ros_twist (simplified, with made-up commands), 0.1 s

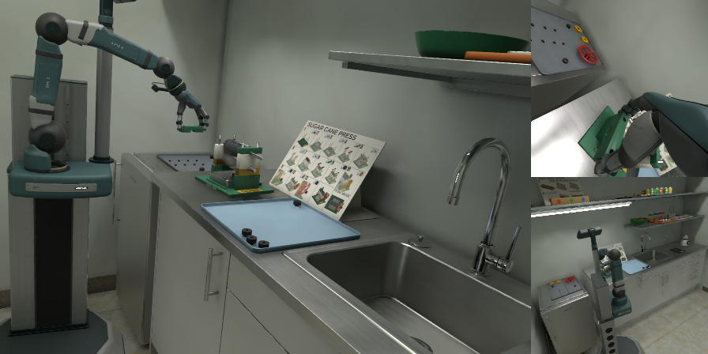R 31 480 1110, 20 7 -98, -32 95 0, 86, tips 15 -3 124, 21 97 125, 4 98 125. Base. Camera 1635 106 1371, -89 39 -25, 37 92 12

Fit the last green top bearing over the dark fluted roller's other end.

twist: {linear: {x: 0.019, y: 0.110, z: 0.060}, angular: {x: 0.00, y: 0.00, z: 0.00}}
gripper: {position: 0.071}
thumb: {thumb_x: 0.000, thumb_y: 0.000, thumb_z: 0.000}
index: {index_x: 0.000, index_y: 0.000, index_z: 0.000}
middle: {middle_x: 0.000, middle_y: 0.000, middle_z: 0.000}
cmd_vel: {linear: {x: 0.000, y: 0.000}, angular: {z: 0.00}}
